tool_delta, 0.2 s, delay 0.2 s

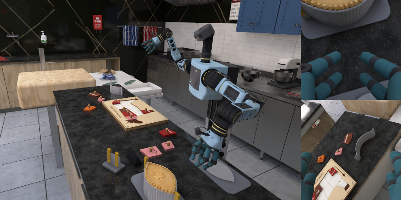R -29 204 1836, -80 60 -3, 30 43 85, 112, tips 19 -66 131, 19 66 131, -19 66 131, -19 -66 131. L 207 500 689, -41 91 -8, -21 0 98, 27, tips 19 22 131, 19 -22 131, -19 -22 131, -19 22 131. Base. Camera 612, 1 34 94, 100 -3 0

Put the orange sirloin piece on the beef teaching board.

R500501500500500500500 L500501499500500500501t500500500i500500500m500500500r500500500 B463586535
